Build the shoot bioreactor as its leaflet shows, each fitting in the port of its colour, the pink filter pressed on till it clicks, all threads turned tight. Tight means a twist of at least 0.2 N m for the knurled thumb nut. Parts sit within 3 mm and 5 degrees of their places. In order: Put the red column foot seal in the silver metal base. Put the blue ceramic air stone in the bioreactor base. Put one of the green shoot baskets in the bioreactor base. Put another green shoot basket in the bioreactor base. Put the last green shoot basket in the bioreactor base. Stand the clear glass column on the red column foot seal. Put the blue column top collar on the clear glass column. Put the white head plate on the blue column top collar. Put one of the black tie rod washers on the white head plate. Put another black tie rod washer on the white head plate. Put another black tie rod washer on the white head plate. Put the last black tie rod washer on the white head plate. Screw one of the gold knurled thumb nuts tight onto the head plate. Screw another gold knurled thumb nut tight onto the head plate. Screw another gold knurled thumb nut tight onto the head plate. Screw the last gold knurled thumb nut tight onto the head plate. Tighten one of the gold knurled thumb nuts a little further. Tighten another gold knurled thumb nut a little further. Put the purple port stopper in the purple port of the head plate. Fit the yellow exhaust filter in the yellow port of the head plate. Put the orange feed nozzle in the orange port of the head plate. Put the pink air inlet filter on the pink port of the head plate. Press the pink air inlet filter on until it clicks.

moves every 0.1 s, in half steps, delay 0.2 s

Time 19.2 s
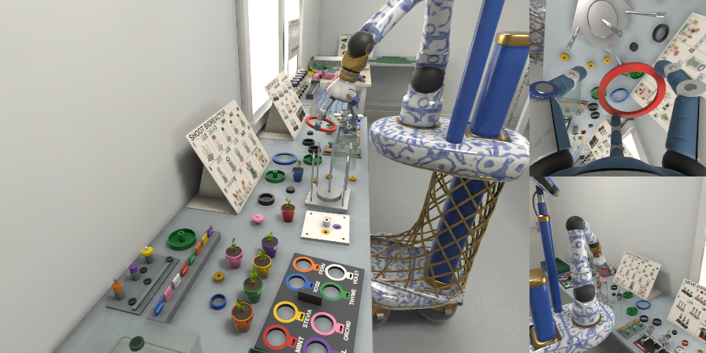C529 R554587495474596508409472531111t500443647i559530648m441530648e633482515

B476519501
B482515501
B488510500
R499498503
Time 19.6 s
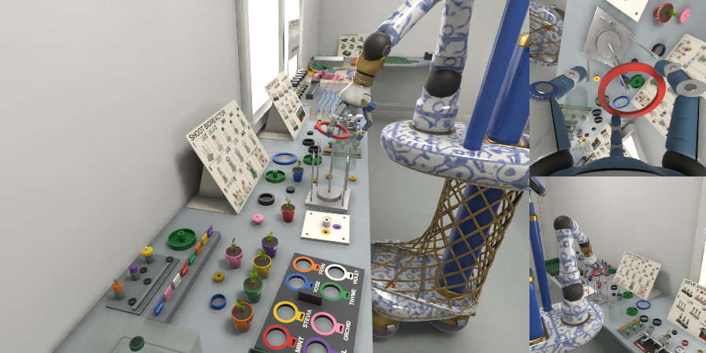C529 R560587481474596509409472530111t500443647i559530648m441530648e638482503

hold
hold
hold
hold
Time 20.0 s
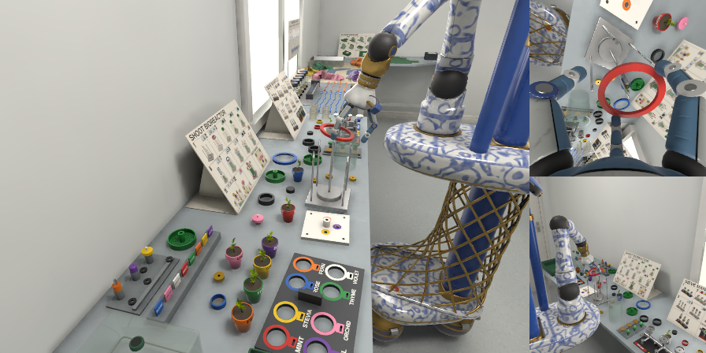C529 R560586479474596508409472530111t500443647i559530648m441530648e639482501

hold
hold
hold
R496494502
R495490503
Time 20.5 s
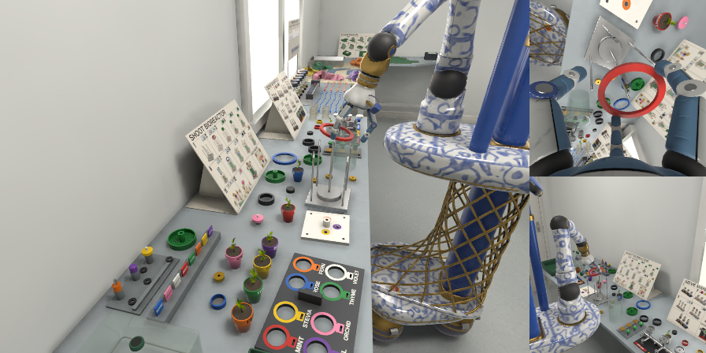C529 R560586479474596508409472530111t500443647i559530648m441530648e639482501

hold
hold
hold
hold
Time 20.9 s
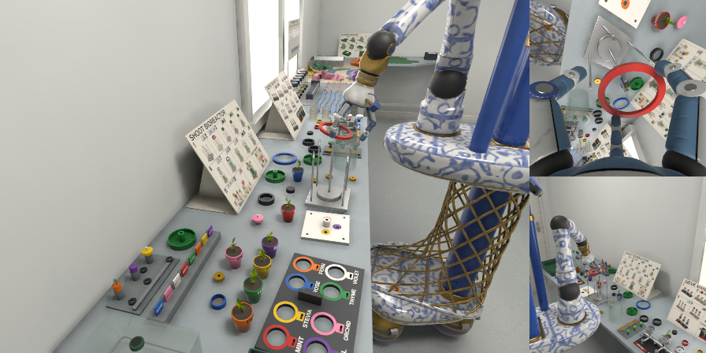C529 R560585479474596508409472530111t500443647i559530648m441530648e639482502

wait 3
R502526499500502500500
R503556496502504499500
R503578496
R502586499
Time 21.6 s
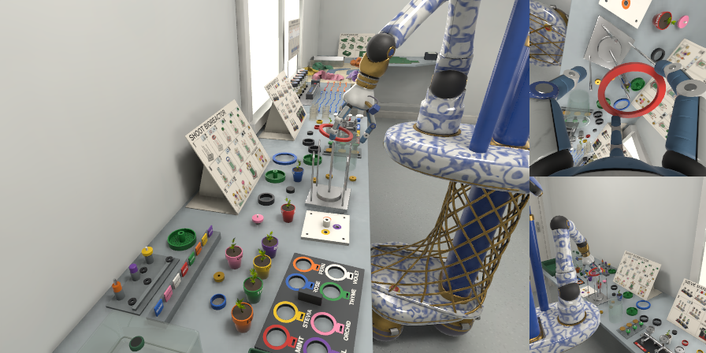C529 R560589479474596509409472531111t500443647i559530648m441530648e638482501

R501590502
R500594500
R500592500
R501592502
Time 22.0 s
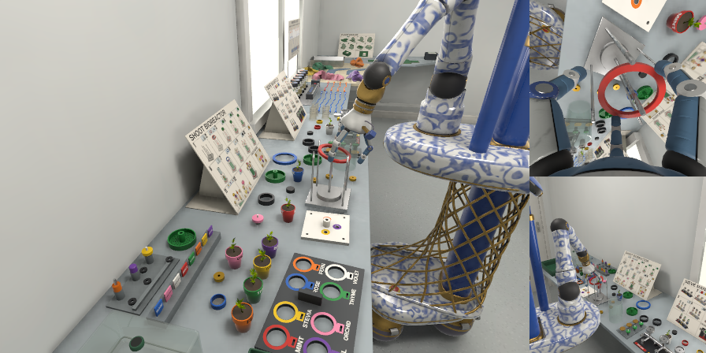C529 R560607479474596510409473532111t500443647i559530648m441530648e631488491

R503592501498500501500
R502590499
R500578500
R500562500
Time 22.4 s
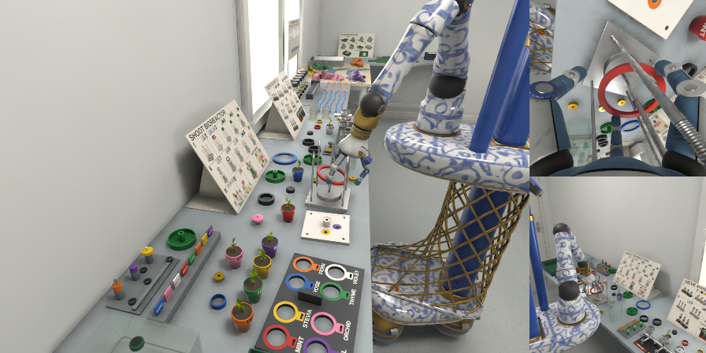C529 R560629479474596510409472532111t500443647i559530648m441530648e619500480

R503540501
R501522502
R496512502
R494510501
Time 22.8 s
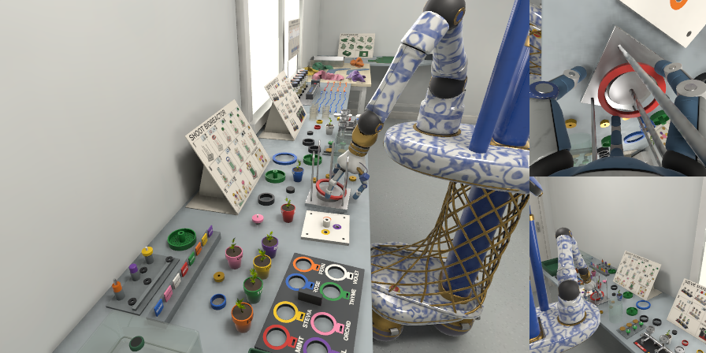C529 R560638479474596510409472532111t500443647i559530648m441530648e614505477

R493510504
R493508504
R495508503
R498508501
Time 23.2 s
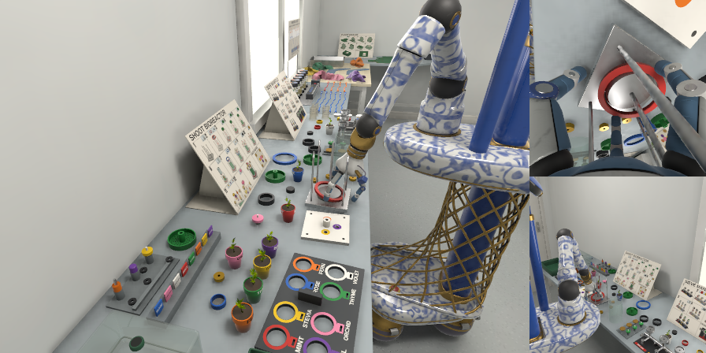C529 R559641479474596510409472532110t500443647i559530648m441530648e612508477

R500508500
R500508500
R498506501
R494506501
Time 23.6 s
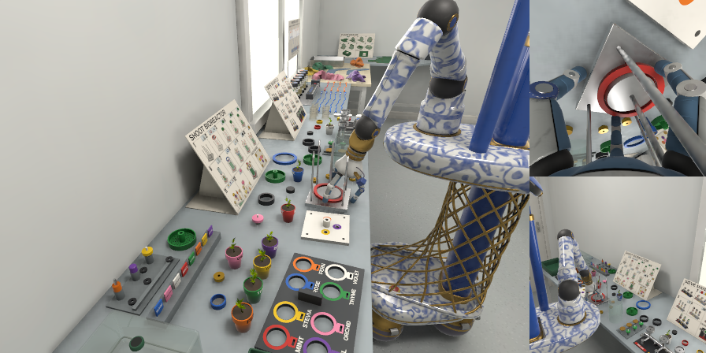C529 R559642480474596509409473532110t500443647i559530648m441530648e610509477

hold
hold
hold
R500500500500500500500
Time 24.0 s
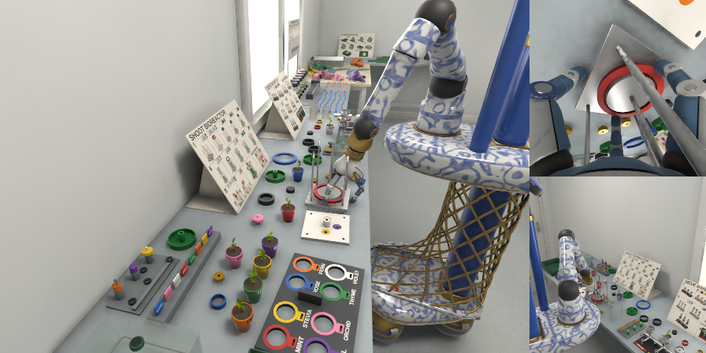C529 R558642480475596509409474531111t500442647i559529648m441529648e610509478

hold
hold
hold
hold
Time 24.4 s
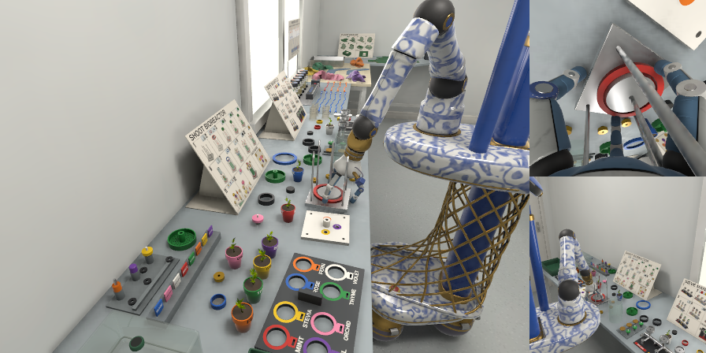C529 R558642480476597509409474531110t500443647i559529648m441529648e609509478

Rt500498500i490498501m509499501
Rt500493500i496502500m504502500
Rt500486500i502505500m498505500
Rt500485499i504506499m496506499
R500502500t500485498i505505499m494506499
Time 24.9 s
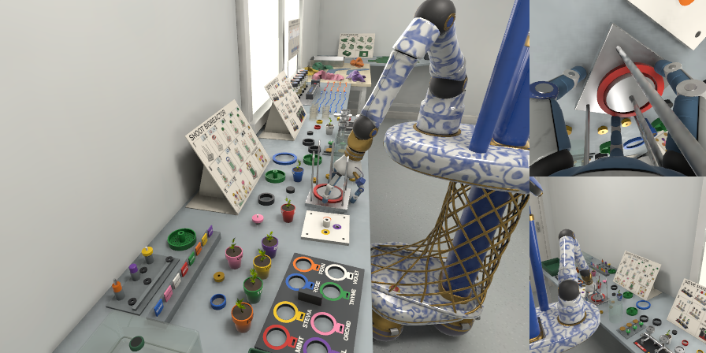C529 R558642480476597509409474532112t500440648i558531648m442531648e610509478

Rt500487498i503503499m497503499
Rt500489498
hold
Rt500493498
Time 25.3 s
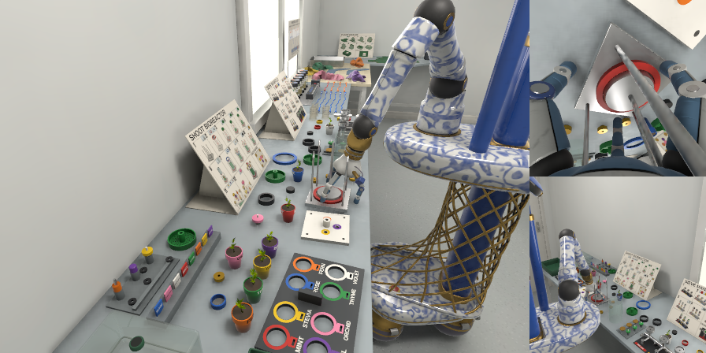C529 R558641480476597509409475532129t500427647i563536647m437536647e609508478

Rt500495498
hold
Rt500497499
Rt500498500
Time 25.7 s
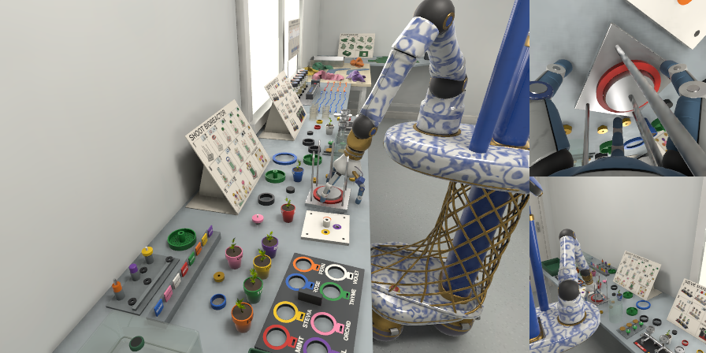C529 R558642480476597509409475532132t500424645i563536647m437536647e609508479

Rt500499500
Rt500500501
R500490500502500504500
R500464500t500501501
R500428500500500504500t500502501
R503398501t500503500
R503380501
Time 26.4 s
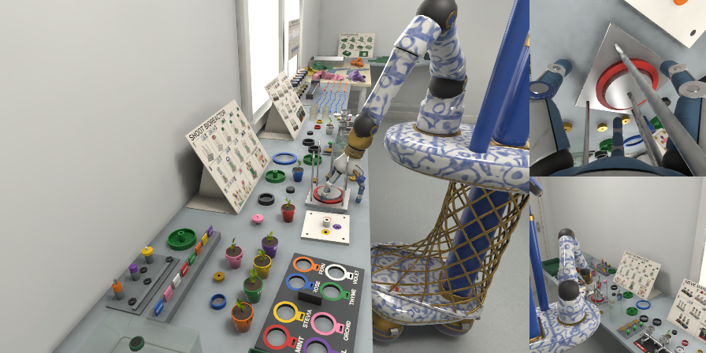C529 R558637479475596509409473532131t500424646i563536647m437536647e614503480

R503374501
R502372499
R502372499
R494380497504490495500
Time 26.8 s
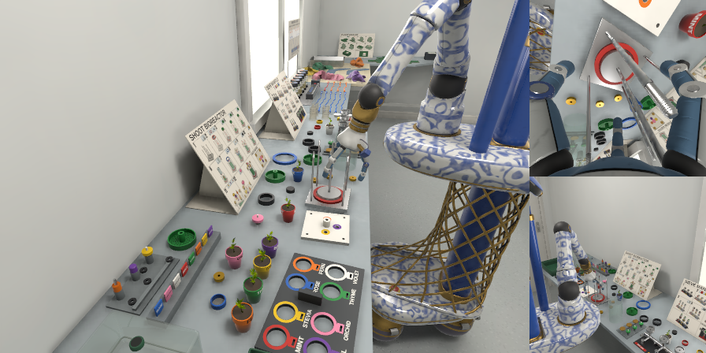C529 R559612480474596508409473532130t500427646i563536647m437536647e628489490

R478394494507472492500
R461424487510452485500t500505500i495498500m505497500
R449460482510436481500t500511500i491495500m510494500
R441488480509428479500t500511500i490494500m510494500
